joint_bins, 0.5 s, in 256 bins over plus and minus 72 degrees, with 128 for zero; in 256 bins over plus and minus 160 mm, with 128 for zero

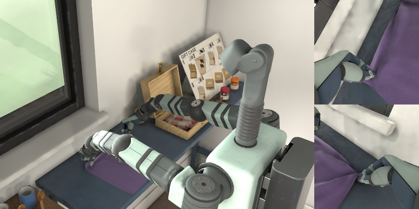R joints 77 14 70 13 23 -45 -62, 697 -184 20, -12 50 -86, 97 25 1, 0, tips 11 34 106, 16 41 105, 5 38 53, -8 36 47. L joints 96 -4 28 45 14 -15 -32, 691 47 17, -1 0 -100, -93 37 1, 0, tips 13 -34 105, 14 -43 106, 5 -38 53, -9 -36 47. Torso joints 710. Base. Camera -266 903 1119, 49 -69 -54, -80 -60 2

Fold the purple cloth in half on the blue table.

128 127 124 128 124 127 133 0 128 128 128 128 128 128 128 128 128 128 128 128 127 128 128 125 128 126 128 0 128 128 128 128 128 128 128 128 128 128 128 128 128 128 128 128
